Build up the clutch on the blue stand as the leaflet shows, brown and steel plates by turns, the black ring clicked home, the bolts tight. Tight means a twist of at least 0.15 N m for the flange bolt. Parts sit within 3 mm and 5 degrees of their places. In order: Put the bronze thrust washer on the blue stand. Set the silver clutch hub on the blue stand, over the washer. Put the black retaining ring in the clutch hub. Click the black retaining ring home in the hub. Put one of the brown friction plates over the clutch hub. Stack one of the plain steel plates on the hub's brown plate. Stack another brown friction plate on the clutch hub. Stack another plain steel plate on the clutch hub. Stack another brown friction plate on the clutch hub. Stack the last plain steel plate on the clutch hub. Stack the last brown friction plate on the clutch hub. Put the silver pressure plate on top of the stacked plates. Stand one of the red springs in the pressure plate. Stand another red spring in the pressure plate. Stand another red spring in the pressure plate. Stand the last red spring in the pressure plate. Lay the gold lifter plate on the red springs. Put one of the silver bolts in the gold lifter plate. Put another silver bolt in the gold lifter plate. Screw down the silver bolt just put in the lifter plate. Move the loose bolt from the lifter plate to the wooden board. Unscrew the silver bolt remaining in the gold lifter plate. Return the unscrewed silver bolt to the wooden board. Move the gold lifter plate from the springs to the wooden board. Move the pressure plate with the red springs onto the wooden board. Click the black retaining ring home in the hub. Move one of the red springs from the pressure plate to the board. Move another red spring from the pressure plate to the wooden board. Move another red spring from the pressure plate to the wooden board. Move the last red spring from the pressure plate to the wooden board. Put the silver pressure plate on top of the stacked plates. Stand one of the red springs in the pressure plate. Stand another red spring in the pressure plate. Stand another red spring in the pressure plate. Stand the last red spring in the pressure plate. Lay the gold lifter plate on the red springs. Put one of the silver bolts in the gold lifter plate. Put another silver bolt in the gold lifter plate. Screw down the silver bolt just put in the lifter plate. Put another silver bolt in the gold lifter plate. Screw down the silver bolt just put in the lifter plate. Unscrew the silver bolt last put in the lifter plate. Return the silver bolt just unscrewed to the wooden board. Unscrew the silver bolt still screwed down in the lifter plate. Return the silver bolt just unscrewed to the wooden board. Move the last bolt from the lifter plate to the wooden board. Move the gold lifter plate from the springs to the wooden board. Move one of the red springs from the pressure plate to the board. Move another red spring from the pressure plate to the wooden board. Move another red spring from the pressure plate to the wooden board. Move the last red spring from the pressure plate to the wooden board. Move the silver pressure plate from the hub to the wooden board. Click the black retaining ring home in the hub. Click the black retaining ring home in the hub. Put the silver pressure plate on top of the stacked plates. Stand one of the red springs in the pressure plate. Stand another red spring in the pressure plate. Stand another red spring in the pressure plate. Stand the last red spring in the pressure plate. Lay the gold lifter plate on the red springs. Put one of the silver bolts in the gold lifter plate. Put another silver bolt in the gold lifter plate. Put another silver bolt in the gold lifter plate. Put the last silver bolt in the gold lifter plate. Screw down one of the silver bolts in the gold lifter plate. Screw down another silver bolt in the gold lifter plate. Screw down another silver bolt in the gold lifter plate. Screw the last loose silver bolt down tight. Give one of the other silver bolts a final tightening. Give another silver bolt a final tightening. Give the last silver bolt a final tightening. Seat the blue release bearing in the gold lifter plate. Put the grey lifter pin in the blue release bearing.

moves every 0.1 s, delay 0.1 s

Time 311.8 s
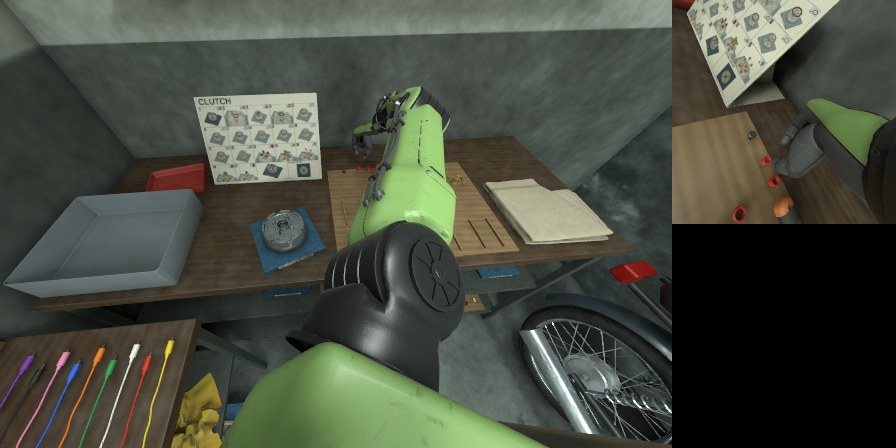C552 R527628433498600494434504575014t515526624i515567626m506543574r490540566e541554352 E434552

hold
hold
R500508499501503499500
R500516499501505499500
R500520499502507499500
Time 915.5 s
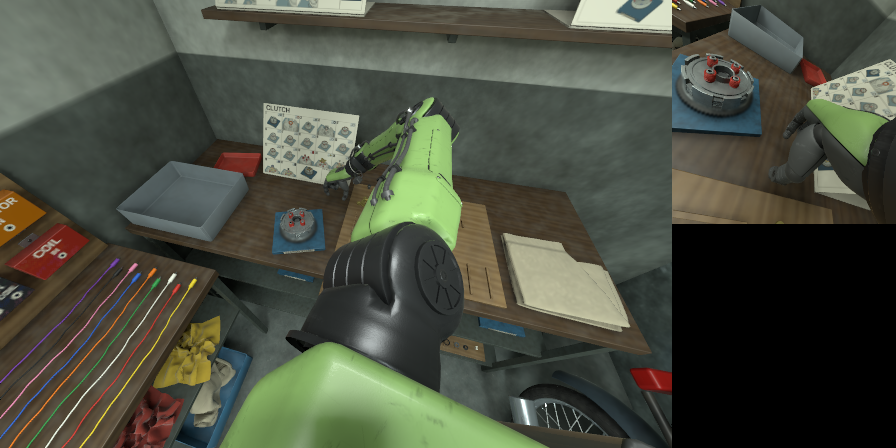C552 R501655404500600498408500538033t515513624i515580625m507544574r490540566e547558350 E434552

R457486477500483502500t500504500i500495500r500500499
R458485475500483502500t500501500i500501500m500500501r500500501
R460485473500483501500t500501500
R463486470500483501500
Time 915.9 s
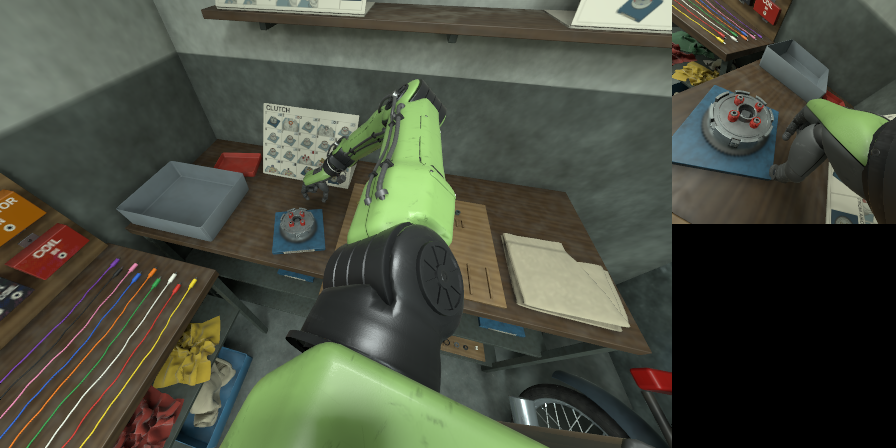C552 R482649394498600498401499513029t515516624i515577625m506543574r490540566e539552353 E434552

R469490469500485501500
R476494470500486500500
R484498476501489500500
R491502482501492499500
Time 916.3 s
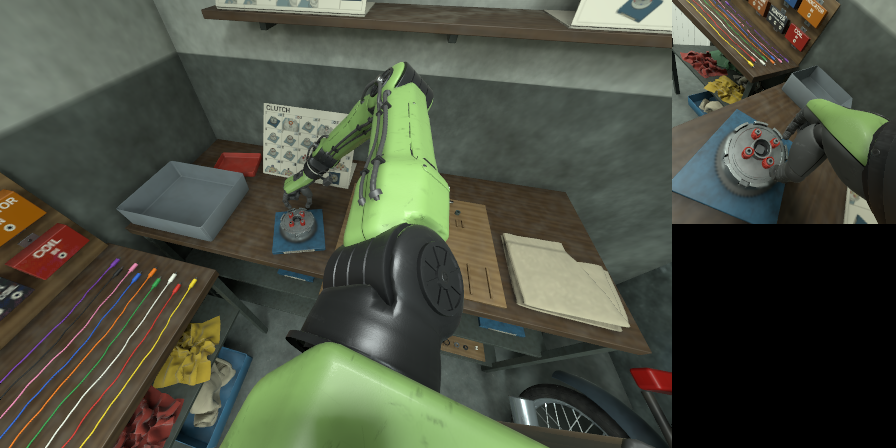C552 R470645381499600498400499491030t515516624i515578625m506544574r490540566e532546354 E434552

R496503488501495499500
R499503493501497500500
R500501496
hold
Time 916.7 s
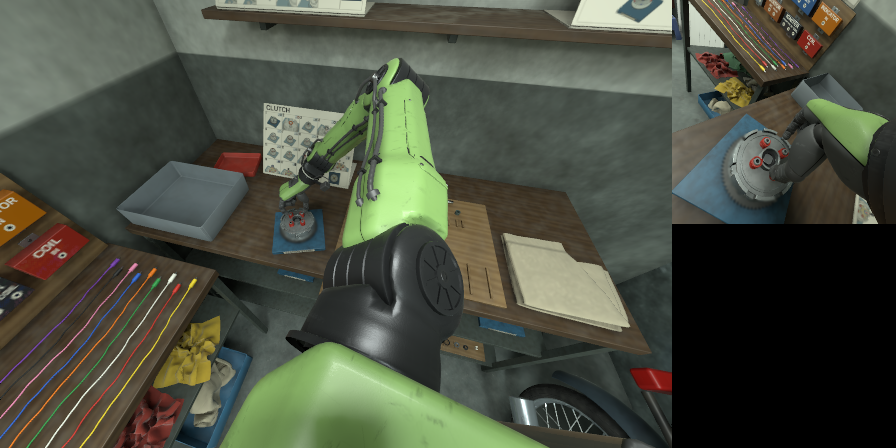C552 R468647377500600500401500484030t515516624i515578625m506544574r490540566e530544355 E434552

hold
R500500500
R500503500e499503500
R500509500e499508500
R500512500e499511500
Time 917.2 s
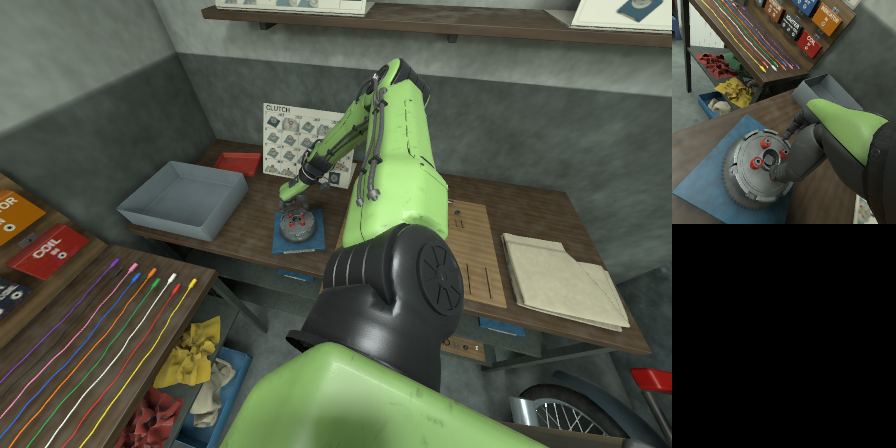C552 R468647377499600500401499484030t515516624i515578625m506544574r490540566e530545355 E434552

R499509500e499508500
hold
R500499500
hold
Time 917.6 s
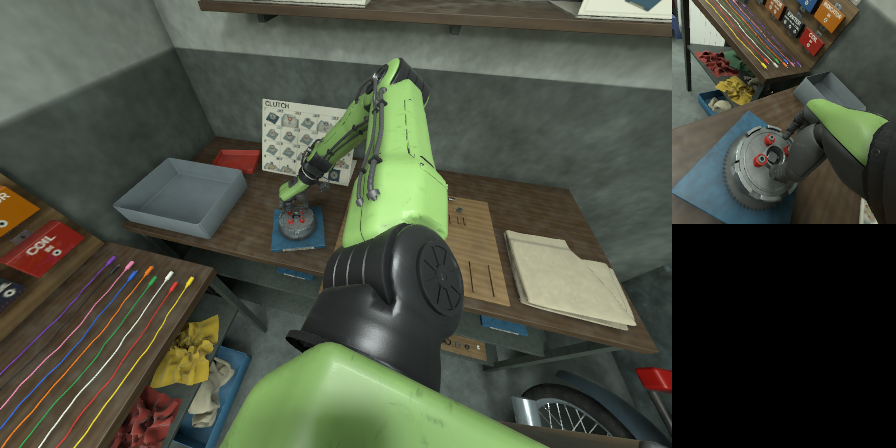C552 R468646377500600500401500484030t515516624i515578625m506544574r490540566e530544354 E434552

hold
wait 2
R500500499
hold
hold
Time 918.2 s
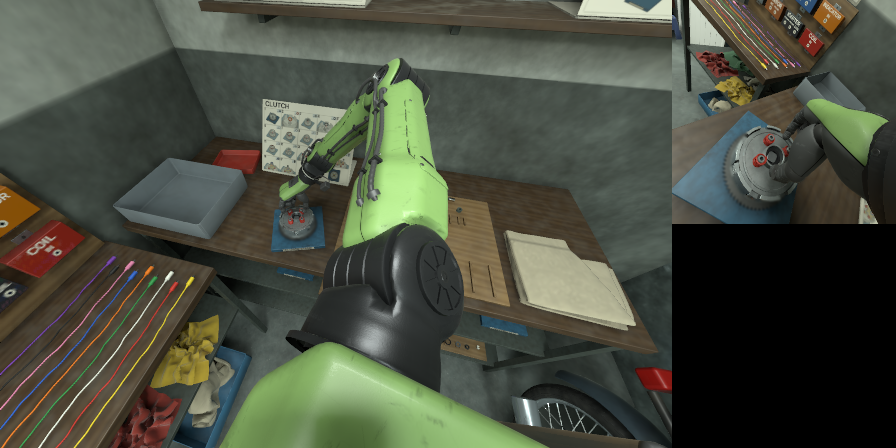C552 R468646377499600500401499484030t515516624i515578625m506544574r490540566e530544355 E434552

hold
R500500499500499500500
hold
R501499499500499500500
hold
R500500500
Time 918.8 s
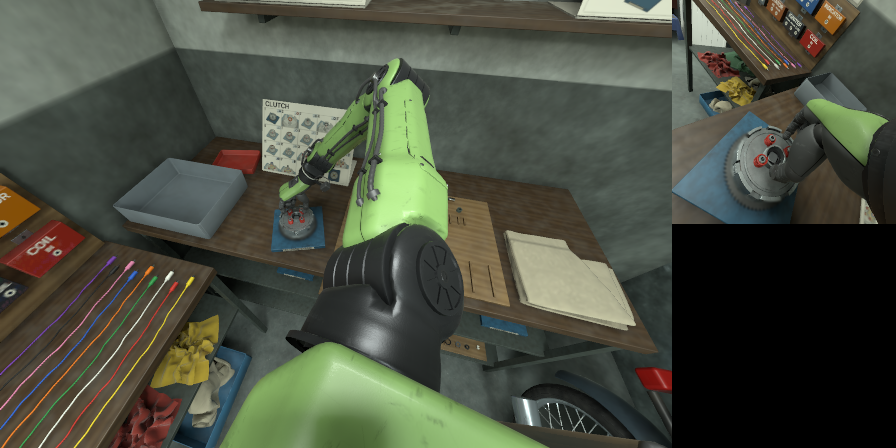C552 R468646376499600500401499483030t515516624i515578625m506544574r490540566e530545355 E434552

hold
hold
R499505500e499505500
R499512500e499512500
R500516500e499516500
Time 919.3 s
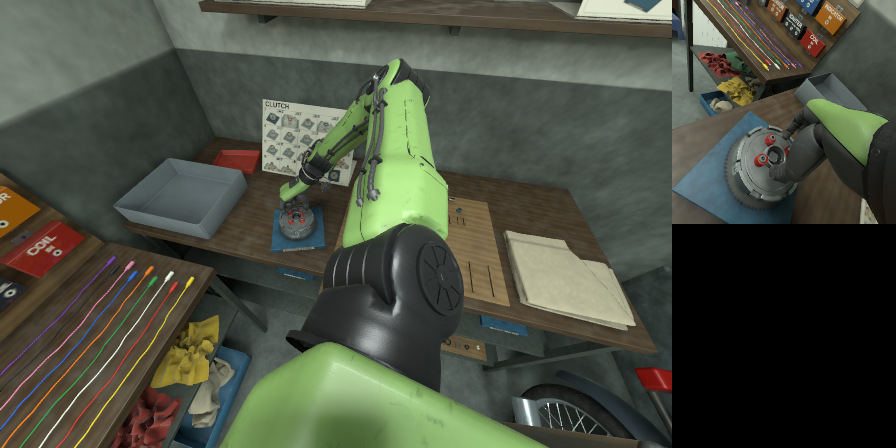C552 R468647376499600500401499483030t515516624i515578625m506544574r490540566e530545355 E434552

R500513500e499512500
hold
hold
Ri500499500
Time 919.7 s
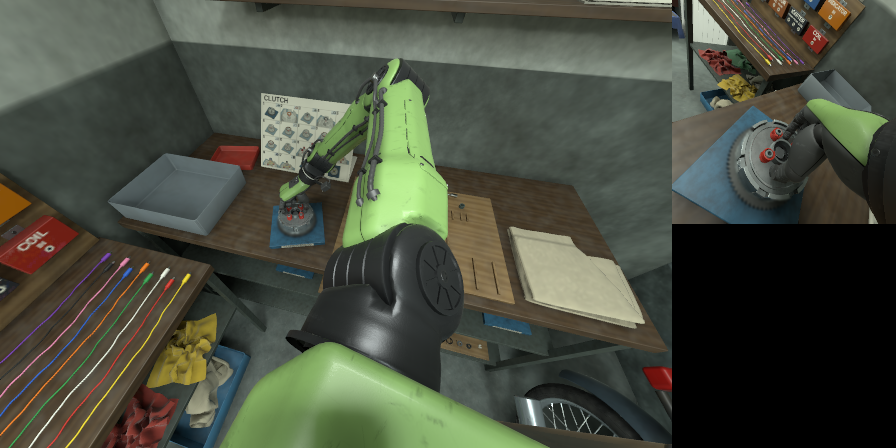C552 R468647376499600500401499483030t515516624i515578625m506544574r490540566e530545354 E434552

R500500500t500509500i500491500
Rt500503500i500497500
Rt501508499i501493499m500500498r500500498
Rt500503500i500495500m499500500r500499500
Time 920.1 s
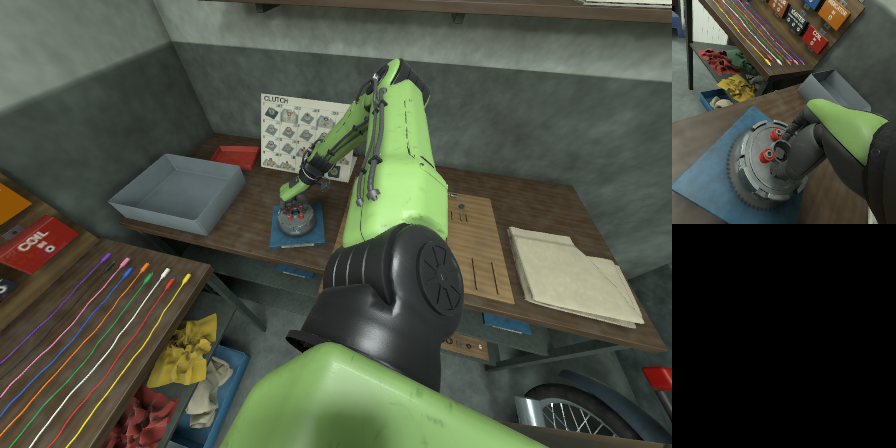C552 R468647376499600500401499483023t515521624i515573625m506544574r490540566e530545355 E434552

Rt500499500i500496500
Rt500502500i500498500r500500501
Rt500508498i501493498m500500498r500501498
Rt501515497i501488497m501500497r500500497
Rm501500497r500500497
Rt500514497i501487497m500500497r500500497
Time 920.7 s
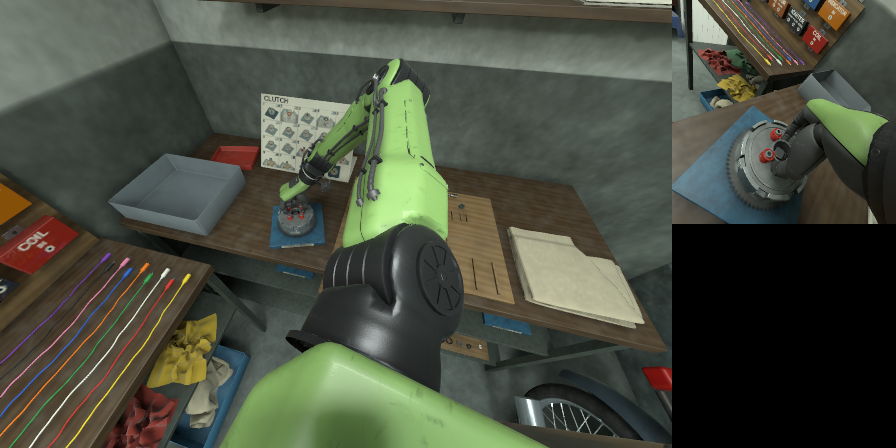C552 R468647376499600500401499483020t515522624i516571625m506543572r490540564e530545354 E434552

Rm500500497r500500497
Rm500500497r500500497
Rt501513498
Rt501506499i501494499
